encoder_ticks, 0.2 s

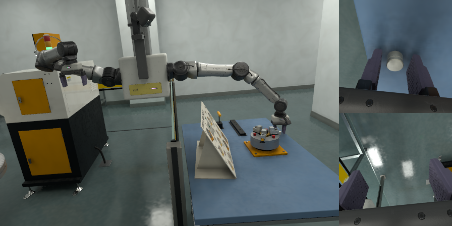R joints 145 66 -119 123 -61 98 -126, 364 -325 463, 0 0 -100, 0 -100 0, 94. L joints 35 89 -99 51 141 -45 -69, 162 833 23, -1 0 -100, -16 -99 0, 40. Torso joints 403. Base. Camera 1522 202 628, -95 -4 -30, -2 100 -9
3697,2803,699,3452,1358,3163,611,94,2450,3063,924,2631,3647,1533,1265,40,403,0,0,2048

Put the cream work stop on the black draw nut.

3697,2803,698,3452,1358,3163,611,94,2449,3062,924,2629,3648,1534,1266,40,403,0,0,2048
